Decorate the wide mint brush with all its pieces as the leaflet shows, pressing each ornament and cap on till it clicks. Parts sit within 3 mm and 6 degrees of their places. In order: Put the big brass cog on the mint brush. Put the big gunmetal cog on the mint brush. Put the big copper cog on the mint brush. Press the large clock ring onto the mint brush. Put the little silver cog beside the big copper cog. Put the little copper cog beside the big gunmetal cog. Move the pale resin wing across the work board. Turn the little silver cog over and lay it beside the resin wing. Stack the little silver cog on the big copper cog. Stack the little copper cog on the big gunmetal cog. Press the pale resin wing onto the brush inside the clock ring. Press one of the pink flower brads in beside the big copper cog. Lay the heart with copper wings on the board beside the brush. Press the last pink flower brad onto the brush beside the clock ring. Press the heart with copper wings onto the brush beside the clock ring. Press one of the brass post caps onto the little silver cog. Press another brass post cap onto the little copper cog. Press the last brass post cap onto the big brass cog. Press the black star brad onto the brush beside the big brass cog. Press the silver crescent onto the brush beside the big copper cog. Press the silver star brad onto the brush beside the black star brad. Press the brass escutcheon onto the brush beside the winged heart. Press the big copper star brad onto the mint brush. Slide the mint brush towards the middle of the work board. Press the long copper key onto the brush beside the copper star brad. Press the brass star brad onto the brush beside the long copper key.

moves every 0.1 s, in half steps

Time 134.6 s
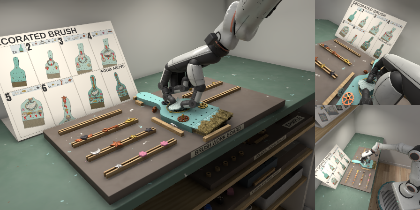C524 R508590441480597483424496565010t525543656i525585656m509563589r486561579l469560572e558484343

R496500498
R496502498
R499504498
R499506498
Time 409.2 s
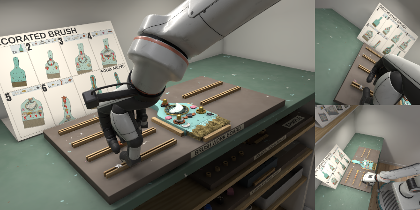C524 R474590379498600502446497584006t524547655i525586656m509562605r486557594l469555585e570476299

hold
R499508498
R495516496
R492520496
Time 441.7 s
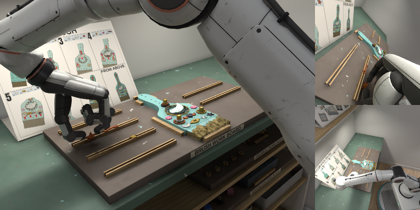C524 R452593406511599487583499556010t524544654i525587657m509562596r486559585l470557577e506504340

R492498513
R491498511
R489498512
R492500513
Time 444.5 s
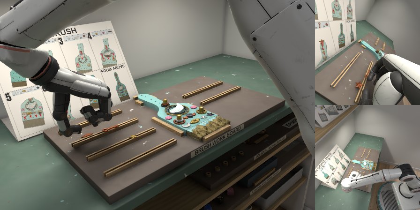C524 R450589409501600502575498566014t524541655i525592656m509562606r486557593l469555584e513495333

R496502515473498478500
R497504517471498476500
R497506517470498474500
R496510515470498477500
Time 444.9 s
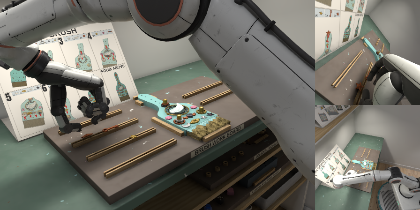C524 R449590411519597482574498567014t524541655i525592656m509562606r486557593l469555584e502510343

R498512511475500481500
R498510508481500486500
R499506503490500492500
hold
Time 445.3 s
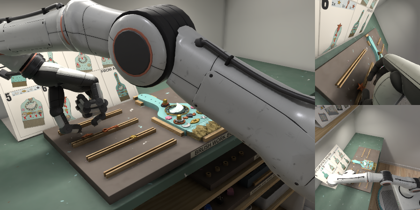C524 R449591413529591469574500567014t524541655i525592656m509562606r486557593l469555584e495525350

hold
hold
R498510504
R495518506
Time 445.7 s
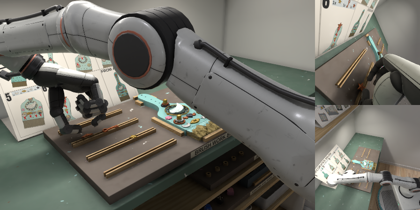C524 R449592413529591469574499567014t524541655i525592656m509562606r486557593l469555584e495526350

R498518504
R503512498500498500500
R505508497
R502504496
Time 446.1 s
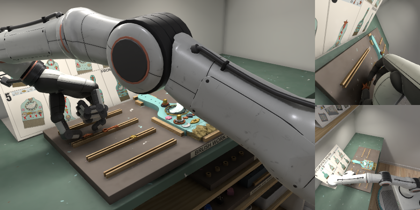C524 R449596413529590469574499568014t524541655i525592656m509562606r486557593l469555584e495527350

R502502496
hold
R502500499
hold
Rt500508500i500496500
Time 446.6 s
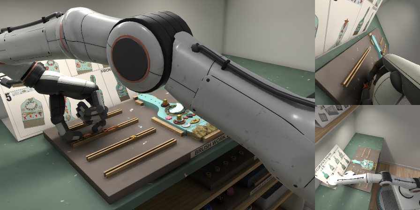C524 R449596413529590469574499568014t524541655i525592656m509562606r486557593l469555584e495527350

hold
Ri500495500
Ri500495500
Rt500499499i500498499m500500499
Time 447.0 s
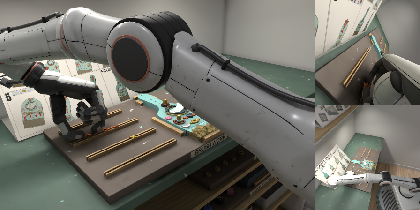C524 R449596413529590469574499568006t524548655i525588657m509562606r486557593l469555584e495527350

Rt500502498i501496498m500500496r500501497l501501497
Rt500505496i501494496m500499495r500500496l501501496
Rt501505497i501495497m500500495r500500496
Rt500503499i500496499m500500495r500500496l501501496
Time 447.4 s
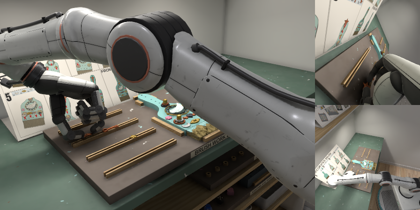C524 R449596413529590469574499568006t524547654i525587656m509562601r486557590l470556581e495527350

Rm500500496r500500496
Rm500500496r500501496l501501497
Rm500500496r500501496l500501497
hold
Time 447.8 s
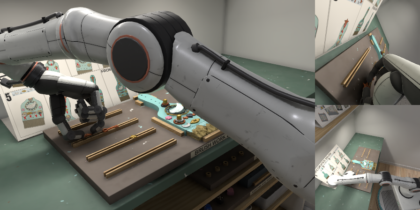C524 R449596413529590469574499568006t524547654i525586657m509562595r487558585l470557577e495527350

Rm500500496r499501496l500501497
R503496501
R501492502m500501497r499502498l500501498
R500488500
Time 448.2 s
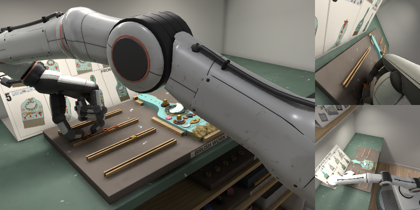C524 R449596413529590469573499568006t524547654i525586657m509562591r486559581l469559574e495527350

R502490499
hold
hold
hold
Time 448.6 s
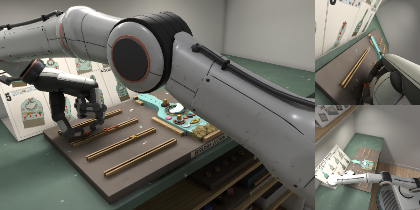C524 R449595413529590469574499568006t524547654i525586657m509563591r486560581l469559573e495527350

R502486499r500501499
R504474502
R514474517503498505500
R529482536508494509500
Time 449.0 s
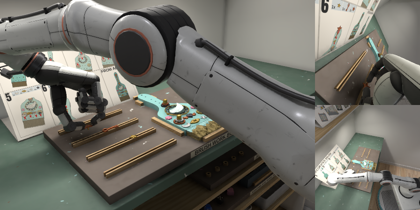C524 R450591416528591471573500569006t524547654i525586657m509563591r486560581l469559573e496524350

R543486556511492512500i501496498m500501499
R550490570512490514500t501504499i501495498l500500499
R554492579513490513500t501505498i501495497r500501499
R555492581515492514500t501506498i501494497
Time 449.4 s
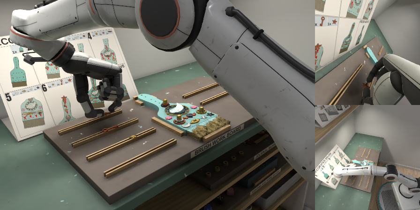C524 R461589432522596480568500574007t524547654i525586656m509564590r486561580l469559572e506513351

R553494578515492514500
R556494578513492513500t501508498i501493497
R557496580513490513500t501508497m500500499
R556498578513490513500
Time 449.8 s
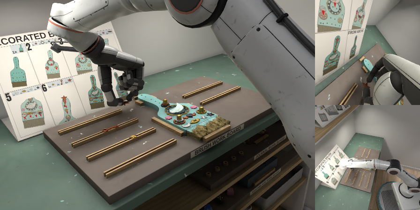C524 R472589450514598489563500578007t524547655i525586657m509564589r486561580l469559572e515506354

R556500578516492513500
R555500577516492513500
R548502567513492513500
R540502552513492513500
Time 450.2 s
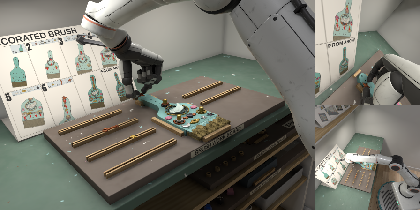C524 R482590465505600498558499582007t524547655i525587657m509564589r486561580l469559572e523502356

R528504534511494509500
R519504521509496506500
R510502510
R502498503504498502500
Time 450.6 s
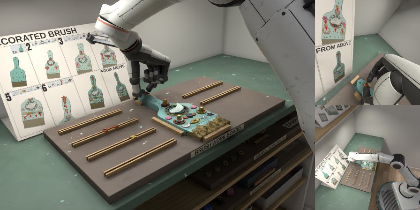C524 R485591470502600503556497583007t524547655i525587657m509564589r486561580l469559572e527500356

hold
hold
R503500498500502500500
hold
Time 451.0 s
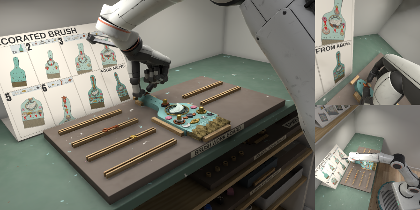C524 R485591470501600503556497583007t524547655i525587657m509564589r486561580l469559572e527500356

R502502499502502499500
R501504497
R501506497500500500500
R501506497
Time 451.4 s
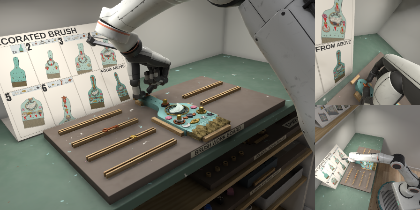C524 R485593470501600504556496583007t524547655i525587657m509564589r486561580l469559572e527500356

R502506499
R502504499
R502500499
R501500497
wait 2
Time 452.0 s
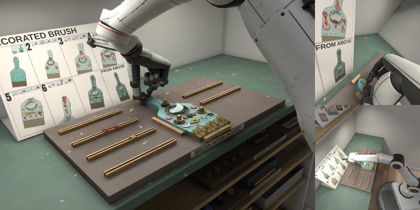C524 R485594470501600504556496583007t524547655i525587657m509564589r486561580l469559572e526501356

R502506499t501510496i502489494m500500501
R502510499t501512495i502487493
R501514497
R501518497
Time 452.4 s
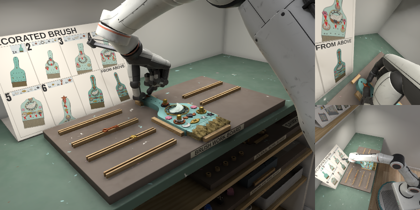C524 R485594470501600504556496583007t524547654i525587656m509564590r486561580l469559572e526501357

R501520497m500500499
R501522497
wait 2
R502510499t501506498i501493498
R502498499t500500501i500499500
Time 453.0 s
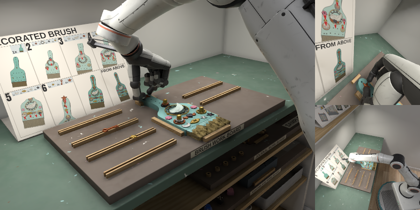C524 R485594470501600504556496583007t524547654i525587656m509564589r486561580l469559572e526501357

R501496497t500499500i500501500
R501494497t500498500i500502500
R501486497t500497500i500503500
R501478497500498500500t500497500
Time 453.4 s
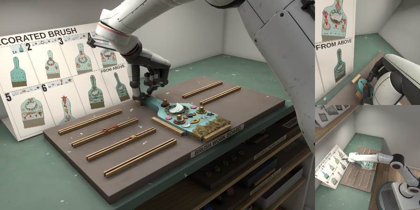C524 R485593470501600503556496583009t524546654i525588656m509564589r486561580l469559572e526501356

R497474488500486500500t500497499
R492480474500472500500t500497499
R486484459501464502500t499496499
R482488449501462502500t499503500i499500500m500498517r500496514l501496512
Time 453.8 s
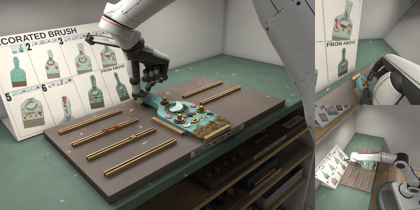C524 R483589466501600504541496591016t525543653i524597659m509564589r486561580l469559572e530495351

R479492441500464500500t500505501i500500499
R478494435498464501500i500499499
R475496435498464501500i501492499
R472496434498462501500t500499500i502485499
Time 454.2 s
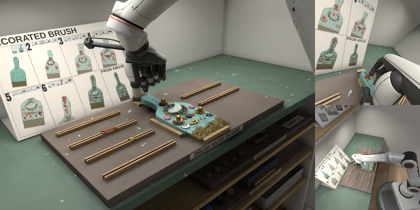C524 R480588456500600504516496599022t525548654i520621663m509562605r486557594l469555584e536487342

R472496437500462500500t500502500i502484499
R474496440500462500500t500494500i503480499m500500499
R476496439498460501500t500499498i504474497m500500496r500501496l501501497
R478498440498462501500t500502497i503474496m500499495r500500496l501501496
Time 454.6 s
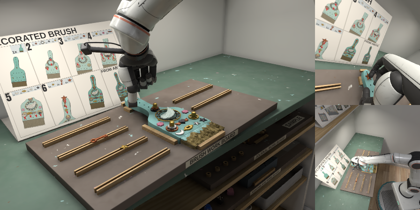C524 R474587444499600505488495599017t525545654i522604663m509562604r486557593l470555584e541483333

R482504445498462501500m500500495r500500496
R481502447498462501500t501504498i501495498m500500495r500500496l501501496
R481502447497464502500t500495503i500507496m499500505r500500504l500499504
R482502449497464502500t499500503i500502496l500499505
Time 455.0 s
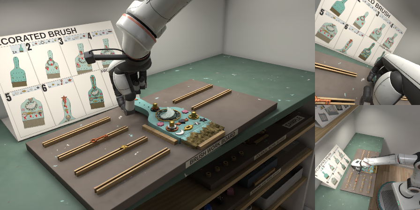C524 R470588433498600504462495592007t525549652i524593659m509562599r486557589l470556580e545480328

R485502457498464501500t499498503i501496498m500500506
R488504465498466501500t500503501i502487500
R492506474499472503500t500503500i501488500
R496506483498480504500t501505498i501497498m500500499r500500498l500501499
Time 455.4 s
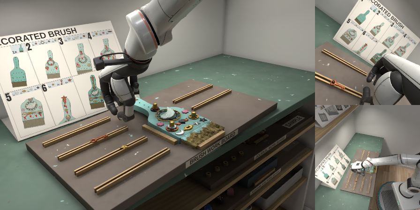C524 R467589425498600504441495581003t524549655i525585657m509561605r486557594l470555585e547479325

Rt500498500i500498500m500500501r499500500l501500500
R501500497498498501500t500500501i500498500
Rt500499500i500496499m500501500r499500500l501500500
Rt500501500i500498500m500501500r500500501
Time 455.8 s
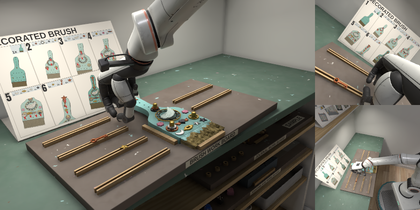C524 R467590424497600503438495578001t525550655i525583657m509561605r485557593l470555585e548479326

R502500499t500501500
hold
hold
R501500497
hold
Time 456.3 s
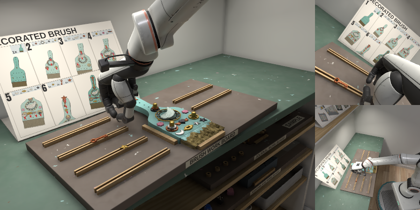C524 R467590424496600503438495578001t525551655i525583657m509562605r486557594l470556584e547479326

hold
hold
R502494499499510498500t500495500i500505500
R501492502499520498500t500490500i499510500
R502488503501526497500t499484501i498515499
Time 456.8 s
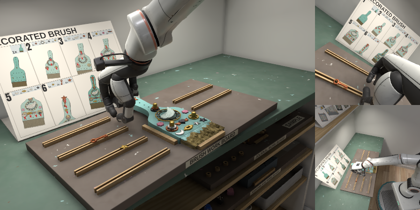C524 R467589424497600503443496582007t525546655i525587657m509562605r486557594l470556584e547479325

R506484508499532496500t499486500i498513499
R508480516501536494500
R513480523501538494500
R517486525501538494500
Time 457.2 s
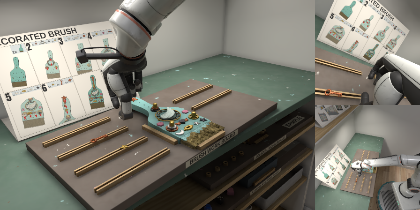C524 R469586427500600502466498594027t524533655i523600656m509562605r486557594l470556584e546479325

R516490528501538494500
R517494529501538494500
R517496529501538494500
R519500528501538494500
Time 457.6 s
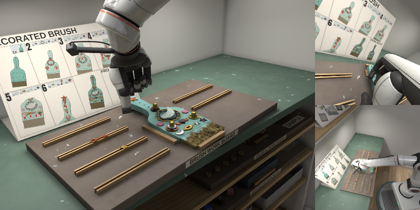C524 R473585433504600501494499600028t524532655i523600656m509562605r486557594l470556584e541481329

R519500528501538494500
R519502528501538494500
R516504528500538493500
R516506528500538493500
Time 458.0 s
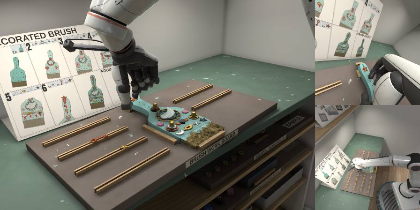C524 R477586440507600499523499597028t524532655i523600656m509562605r486557594l470556584e535485335

R518506526501538494500
R518508526499536496500
R518512526498536494500
R517514525498538494500
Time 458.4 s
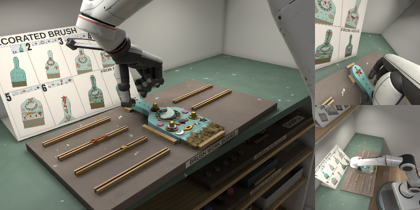C524 R481587446509599496549499587028t524532655i523600656m509562605r486557594l470556584e528491343

R514514520501538494500
R510514515501536494500
R507512507499528496500
R504510502499518498500
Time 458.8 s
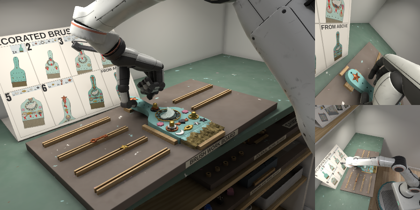C524 R483591449511599493570497571028t524532655i523600656m509562605r486557594l470556584e522499351

hold
hold
hold
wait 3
R502496499
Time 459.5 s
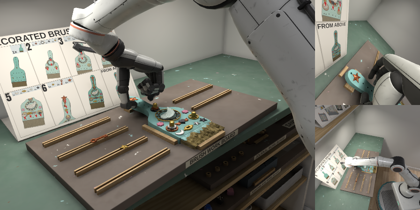C524 R483591449511599493572497569028t524532655i523600656m509562605r486557594l470556584e521500352

hold
hold
hold
R501506497
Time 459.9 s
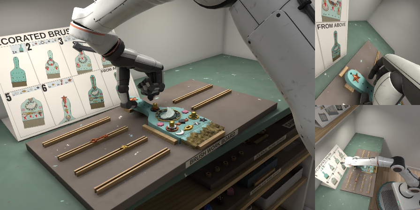C524 R483591449511599493572497569028t524532655i523600656m509562605r486557594l470556584e521500352

R501512497
R501516497
R502512499
R502508499
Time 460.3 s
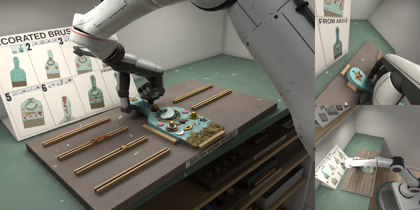C524 R483595449511599493572497569028t524532655i523600656m509562605r486557594l470556584e521501352

R502504499500502500500
R502502499
hold
Rt500506499i500498500
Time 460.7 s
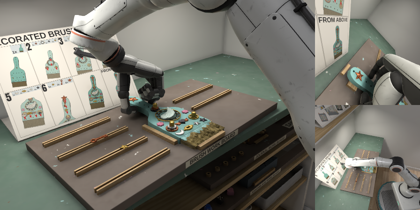C524 R483595449511599493573497569028t524532655i523600656m509562605r486557594l470556584e521501353

Rt501508499i501495500
Rt501507500
Ri500495500
Rt499497500i500495500
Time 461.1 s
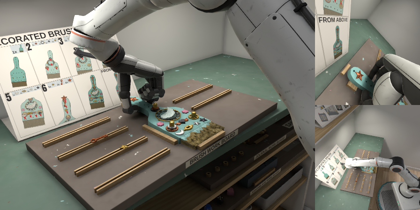C524 R483595449511599493572497569019t524539655i524595656m509562605r486557594l470556584e521501353

Ri499500500
Rt500501499i501497499m500500499r500500498l500500499
Rt501507498i501494497m500499495r500500496l500500496
Rt501510497i502491496r500500496l501500496
